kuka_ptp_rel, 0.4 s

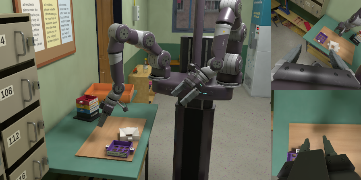R joints 33 43 18 123 30 -30 6, 332 -431 916, 17 -41 -90, -93 -38 0, 47. L joints -17 -12 42 131 -57 -36 -153, 337 -14 1110, 39 -64 -67, -81 -58 8, 94. Torso joints 805. Base. Camera 1483 212 1515, -89 -34 -30, -36 93 0

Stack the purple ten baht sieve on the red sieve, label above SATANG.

R: PTP_REL {A1 -15.14, A2 11.93, A3 -10.32, A4 -9.89, A5 39.45, A6 5.38, A7 -13.74}
L: PTP_REL {A1 -0.08, A2 -0.08, A3 0.03, A4 0.05, A5 0.10, A6 0.03, A7 -0.04}
